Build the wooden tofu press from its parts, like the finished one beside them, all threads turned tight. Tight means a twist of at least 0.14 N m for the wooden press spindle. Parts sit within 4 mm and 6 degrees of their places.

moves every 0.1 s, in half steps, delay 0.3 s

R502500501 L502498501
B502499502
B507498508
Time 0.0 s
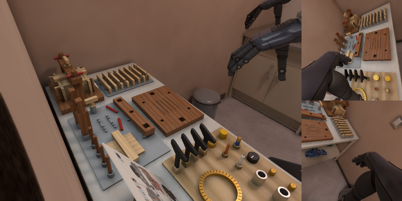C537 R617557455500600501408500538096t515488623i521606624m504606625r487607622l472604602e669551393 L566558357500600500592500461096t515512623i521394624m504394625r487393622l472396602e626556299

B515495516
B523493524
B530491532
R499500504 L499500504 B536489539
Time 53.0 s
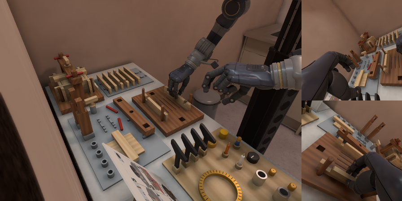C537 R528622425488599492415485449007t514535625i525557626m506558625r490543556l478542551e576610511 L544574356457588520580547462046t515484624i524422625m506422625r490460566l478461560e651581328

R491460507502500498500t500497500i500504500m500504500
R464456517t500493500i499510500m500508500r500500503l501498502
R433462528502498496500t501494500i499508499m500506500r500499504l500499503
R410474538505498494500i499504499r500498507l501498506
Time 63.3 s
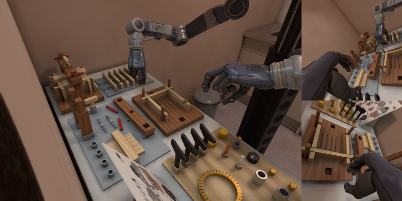C537 R486612442500600504506504400026t515526624i524567626m507568625r490540566l479539559e539583511 L544574357457588520580547462046t515484624i524422625m506422625r490460566l478461560e652581328

R440508539502536502500
R441508537502538502500
R443510537502538500500
R443512537502536500500
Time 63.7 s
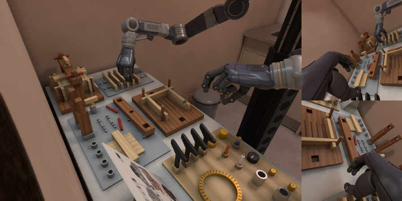C537 R473614451502600505479505402026t515526624i524567626m507568625r490540566l479539560e538581512 L544574357457588520580547462046t515484624i524422625m506422625r490460566l478461560e652581328

R443512537502536500500
R443514537502536500500e486480495
R445514537502536502500
R449512534502538502500
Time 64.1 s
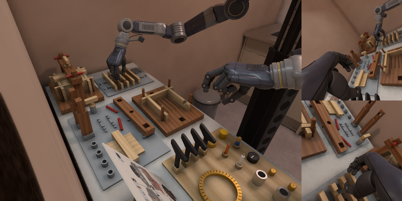C537 R459617459504600505452507413026t515526624i524567626m507568625r490540566l479539560e537579511 L544574357457588520580547462046t515484624i524422625m506422625r490460566l478461560e652581328

R455512528502538500500
R466512523502536500500
R479510516502534500500
R489504507502522502500
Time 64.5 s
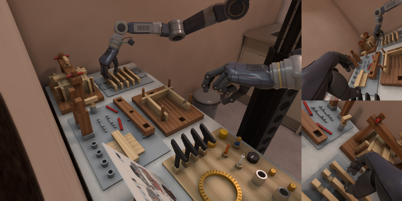C537 R447620467506600505429508430026t515526624i524567626m507568625r490540566l479539560e534575510 L544574357457588520580547462046t515484624i524422625m506422625r490460566l478461560e652581328

R498500502
hold
hold
hold
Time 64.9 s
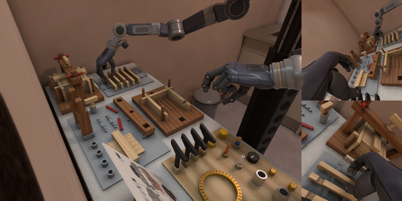C537 R442622469507600505417508445026t515526624i524567626m507568625r490540566l479539560e533574508 L544574357457588520580547462046t515484624i524422625m506422625r490460566l478461560e652581328

hold
R504500500
hold
R504498500
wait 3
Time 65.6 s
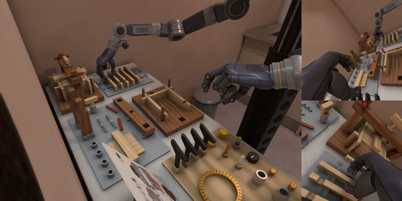C537 R443622469507600505417508445026t515526624i524567626m507568625r490540566l479539560e533575508 L544574357457588520580547462046t515484624i524422625m506422625r490460566l478461560e652581328

R502510502t500504500i500494500m500495500
R500518502
R500520502t500504500i500494500m500494500
R502516500t500504501i500494500m500494500
R504510500i500494500m500494500
R502502500500500500500t500505500i500494500m500494500
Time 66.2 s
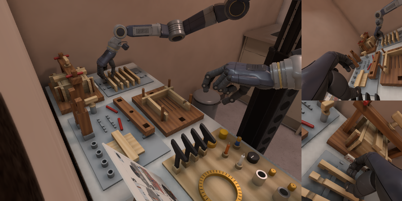C537 R443625470507600505417508445019t515529624i524563626m507564626r490540566l479539560e533575508 L544574357457588520580547462046t515484624i524422625m506422625r490460566l478461560e652581328

Ri500498499m500494499
Rt500507498i499496499m499498499
Rt501515495i498493497m499495497r500500497l500501498
Rt502521492i498490496m499492495l501500497
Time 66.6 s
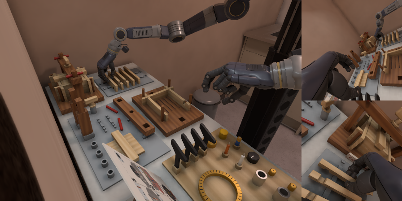C537 R443627470507600505417508445010t515532625i524557626m507557626r490540566l479539560e533576507 L544574357457588520580547462046t515484624i524422625m506422625r490460566l478461560e652581328

Rt502521492i498489495m499490494r500500497l501501497
R502494500m499490495r500500497l501501497
R504476500r500500497
R504458500500498500500r500500497l500500498
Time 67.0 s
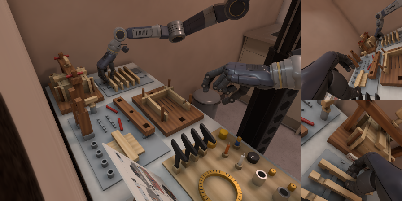C537 R443627470507600505417509445007t515535624i524557626m506557625r490540564l479539557e533576507 L544574357457588520580547462046t515484624i524422625m506422625r490460566l478461560e652581328

R510450497500490500500
R519450486498480500500i498489496r500501497l500500498e495482510
R539456471498472500500
R556460457500466500500
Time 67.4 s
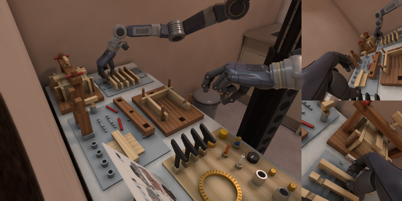C537 R443623470507600505417509445007t515535624i524556625m506557625r490540560l479540555e533575508 L544574357457588520580547462046t515484624i524422625m506422625r490460566l478461560e652581328

R567464448500464500500r500501498l500501498
R571468446500466500500
R573472444498466498500
R571474444498464498500i497488496r499501499l500501500e502504500
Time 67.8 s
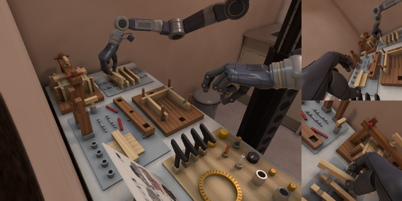C537 R450613463505600506430508429007t515535624i524556626m506557625r490541558l479540553e534574511 L544574357457588520580547462046t515484624i524422625m506422625r490460566l478461560e652581328

R571476444498464500500
R571476444500464500500
R573478442500464498500
R573478442498466498500
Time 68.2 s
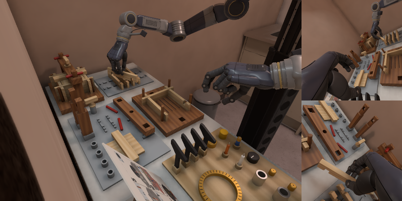C537 R467606449503600507454507412007t514535624i524556626m506557625r490542556l478542551e536577512 L544574357457588520580547462046t515484624i524422625m506422625r490460566l478461560e652581327

R573480444498466500500
R573482444498466500500e492496481
R573484444498464500500
R571486444498464500500
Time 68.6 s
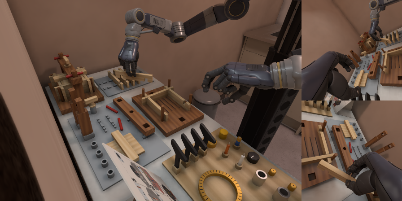C537 R481602438502600507476507403007t514535624i524556626m506557625r490543556l478542551e535578509 L544574357457588520580547462046t515484624i524422625m506422625r490460566l478461560e652581327

R573488442500466498500
R573488442500466498500
R573490444498464500500
R573494444498464500500e491494461
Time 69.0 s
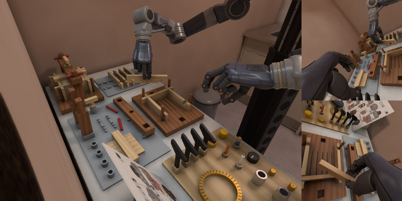C537 R499598424500600506506506400007t514535624i524556626m506557625r490543556l478542551e533578503 L544574357457588520580547462046t515484624i524422625m506422625r490460566l478461560e652581328

R571502446498466500500e491494459
R565508449498466500500e496498457
R549516464498466500500e497500464
R530520481500468500500t503519493i497488495r500501500
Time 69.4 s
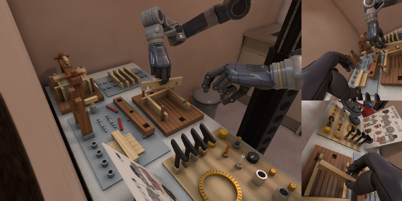C537 R514597411498600506532506406007t514535624i524556626m506557625r490543556l478542551e531577494 L544574356457588520580547462046t515484624i524422625m506422625r490460566l478461560e652581328

R513514493500480500500
hold
R502500504498500500500
R502498504
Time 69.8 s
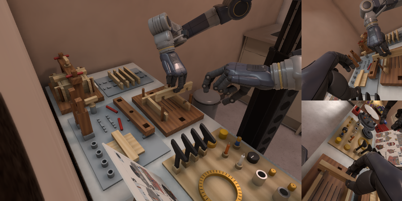C537 R523600404497600505553506415007t514535624i524556626m506557625r490543556l478542551e531577489 L544574356457588520580547462046t515484624i524422625m506422625r490460566l478461560e652581327

hold
R502504502500502498500
R504510502502504496500
R502518502502504498500
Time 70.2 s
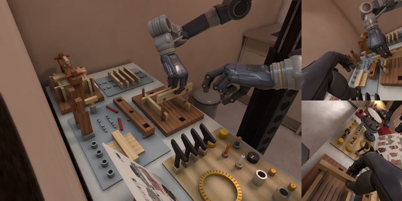C537 R523601404497600504555505417007t514534624i523556626m506556625r490543556l478542551e531578488 L544574357457588520580547462046t515484624i524422625m506422625r490460566l478461560e652581327

R502524502
R502532502
R502540502
R502546502
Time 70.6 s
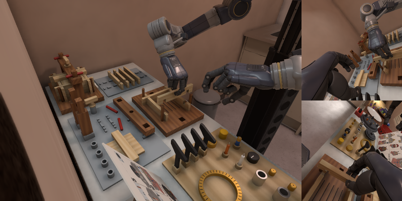C537 R524604404498600505553505416007t514534624i523556626m506556625r490543556l478542551e532580488 L544574356457588520580547462046t515484624i524422625m506422625r490460566l478461560e652581327

R502546502
R502546500
R502544502500502500500
R502532502
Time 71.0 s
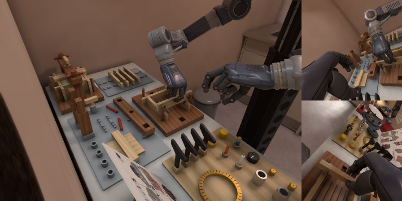C537 R524614404498600505553505416007t514534624i523556626m506556625r490543556l478542551e535584489 L544574356457588520580547462046t515484624i524422625m506422625r490460566l478461560e652581327

R502518502
R502506502
hold
hold
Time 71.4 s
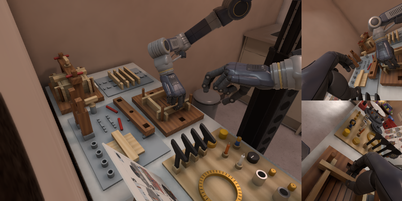C537 R524622404499600506552506415007t514534624i523556626m506556625r490543556l478542551e538587489 L544574356457588520580547462046t515484624i524422625m506422625r490460566l478461560e652581327

hold
Rt501510497i499494498m500495498
R502498502t499500500i500499500m500499500
Rt500499500i500502500m500502500
R500494502t500498500i500503500m500503500e496494504
R500478504498506500500t500497500i500504500m500504500e492488505
R495460508500512500500t501493500i500509500m500508500r500499502l500499501
R478452524500522500500t501495500i500509500m500507500r500500504l501498505
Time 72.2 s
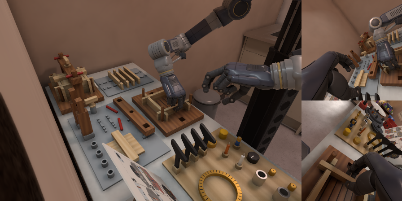C537 R524622404498600506553506415010t514532625i523557626m506557626r490543556l478542551e538588490 L544574356457588520580547462046t515484624i524422625m506422625r490460566l478461560e651581327

R458452543500530500500r500499504l500499503
R443462557500534500500i500502500l501498503
R436472565502536502500m501501500r500497504l501498503
R434478569502536500500r500498504
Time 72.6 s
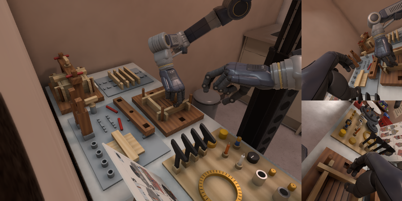C537 R522615406499600506544505411024t515527625i523565626m506565626r490543558l478541553e536585492 L544574356457588520580547462046t515484624i524422625m506422625r490460566l478461560e652581328

R432482568502536500500r500499504e503490540
R432488566502536500500l500500502e503490538
R432490566500536502500r500500502e505492535
R432492568500534502500
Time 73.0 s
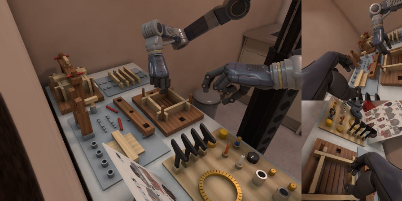C537 R508608419500600506519506402026t515526625i523568626m506567626r490540563l479538557e537584501 L544574357457588520580547462046t515484624i524422625m506422625r490460566l478461560e652581328

R432496568502534500500l500501501
R432500566502536500500
R432502566502536502500
R432504568502536502500
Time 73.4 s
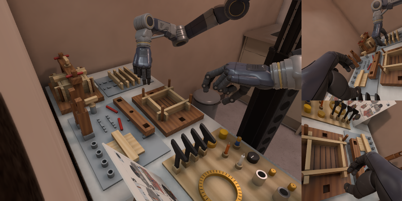C537 R491606435502600506489507401027t515526625i523568626m507567626r490540566l478538559e538582511 L544574357457588520580547462046t515484624i524422625m506422625r490460566l478461560e652581328

R432506568502534500500e496484518
R432510566502534500500
R434514565500536502500
R434518565500536502500
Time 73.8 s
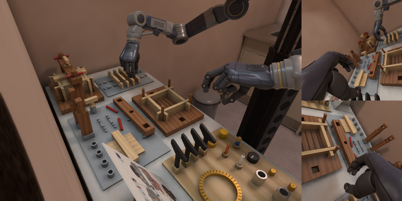C537 R475607450504600507462508408027t515526625i523568626m507567626r490540566l478539560e539580515 L544574357457588520580547462046t515484624i524422625m506422625r490460566l478461560e652581328

R436526565502534502500
R441536559502534502500
R450544550502536502500
R467542533502536502500e502504498
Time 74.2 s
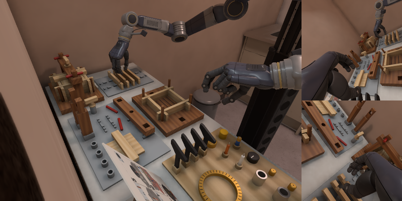C537 R460611465506600506439508421027t515526625i523568626m507567626r490540566l478539560e538578516 L544574357457588520580547462046t515484624i524422625m506422625r490460566l478461560e652581327

R484538517502532502500
R495522506500520502500
hold
hold
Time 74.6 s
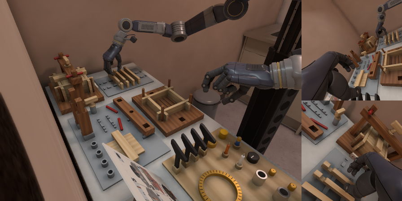C537 R451619474507600506422509438027t515526625i523568626m507567626r490540566l478539560e538579515 L544574357457588520580547462046t515484624i524422625m506422625r490460566l478461560e652581327

hold
R502510498502500498500t500505500i500494500m500495500
R500520498t500506500i500493500m500494500
R500522500t500506500i500493500m500494500
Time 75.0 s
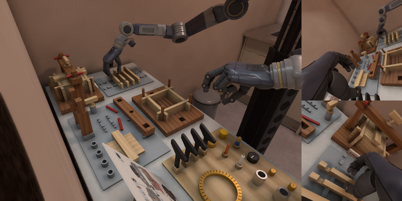C537 R450622474506600505417508445027t515526625i523568626m507567626r490540566l478539560e539580515 L544574357457588520580547462046t515484624i524422625m506422625r490460566l478461560e652581328

R500518500t500505500i500493500m500494500
R502510500500500500500t500505500i500493500m500494500
R502504500t500505500i500492499m500494500
Rt501504499i500495499m500498499
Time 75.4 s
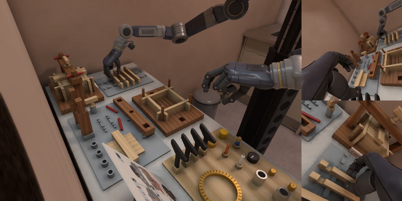C537 R450626474507600506417509446015t515531625i523561626m507562626r490540566l478539560e539581514 L544574357457588520580547462046t515484624i524422625m506422625r490460566l478461560e652581328

Rt501513496i499493497m499495497r500501498l501500498
Rt502520492i498491495m499493495r500500497
R504496502t502522491i497489495m499491495r500500497l501500497
R504478502r500500497
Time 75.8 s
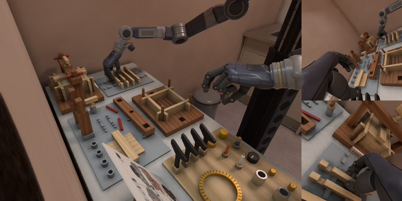C537 R449627474507600506417509446009t515533625i524556627m507557626r490540566l478539560e539581514 L544574357457588520580547462046t515484624i524422625m506422625r490460566l478461560e652581328

R504456498t502520493r500500497l501500497
R511440491r500500497
R520432480
R536434459r500501497l500500498e495488508
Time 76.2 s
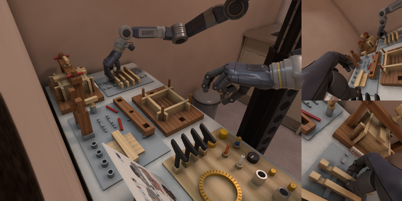C537 R450626474508600506417510446007t515535624i524557626m506557625r490540563l479539557e539581514 L544574357457588520580547462046t515484624i524422625m506422625r490460566l478461560e652581328

R552442438e500496504
R560452429500500500500e500502496
R565458425498500502500r500501498l500501498e499504490
R567466423
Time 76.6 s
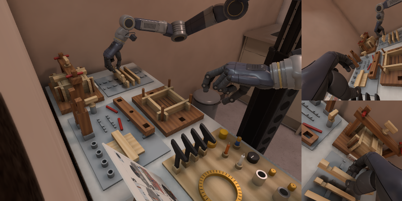C537 R455611467507600506417509446007t515535624i523557626m506557625r490540559l479539554e538578516 L544574357457588520580547462046t515484624i524422625m506422625r490460566l478461560e652581327

R567470421
R565474419r499501499l500501499
R565476421500500500500
R567480421e487496469
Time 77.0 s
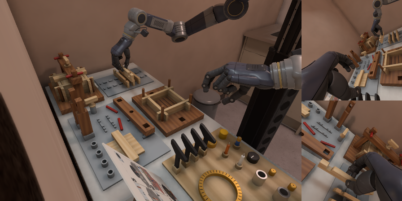C537 R469602451506600505416508446007t515535624i523557626m506557625r490541557l479540552e538580513 L544574357457588520580547462046t515484624i524422625m506422625r490460566l478461560e652581328

R569484420498500502500e485494465
R569488420
R567492420
R567500421
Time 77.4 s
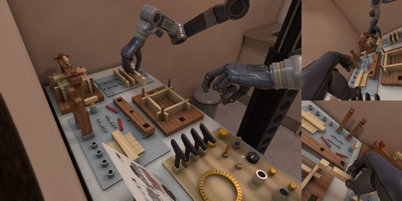C537 R484597433505600505416507446007t515535624i523557626m506557625r490542556l478541551e535579506 L544574357457588520580547462046t515484624i524422625m506422625r490460566l478461560e652581328

R563508427
R547518448498500502500e499506466
R529526468
R513518487
